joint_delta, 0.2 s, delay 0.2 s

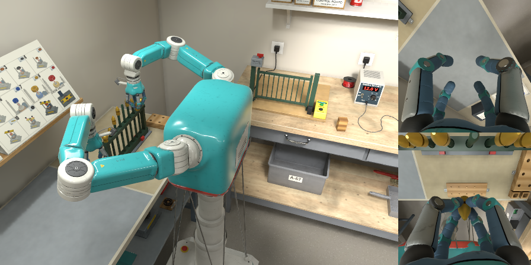R joints 97 47 -69 106 -75 95 35, 403 -111 311, 1 0 -100, -71 -70 -1, 11, tips 0 -12 122, 12 0 123, 0 12 122, -12 0 122. L joints 83 77 -61 122 -73 96 -111, 367 278 299, -1 0 -100, -100 -7 1, 50, tips 0 32 123, 32 0 123, 0 -32 123, -32 0 123. Torso joints 517. Base. Camera -338 1038 1132, 29 -75 -59, -94 -35 -1

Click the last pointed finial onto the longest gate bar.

R521461494293484545341489t500520487i471500478m500472480r529500479 L500500500501500500501501t500500500i501500500m500500500r499500500 B500500500
